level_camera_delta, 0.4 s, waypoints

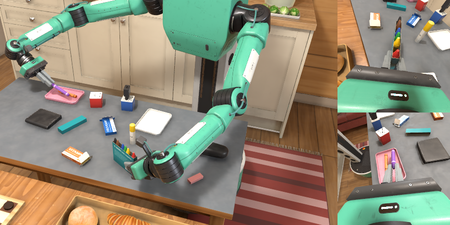R -483 783 1298, 75 56 -34, -42 0 -91, 9. L -94 812 844, -59 53 61, 72 0 70, 15. Base. Camera 854, 2 58 82, 100 -4 0

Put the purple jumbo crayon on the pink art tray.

R500504500500500500491 L500501500501499500498 B500500500
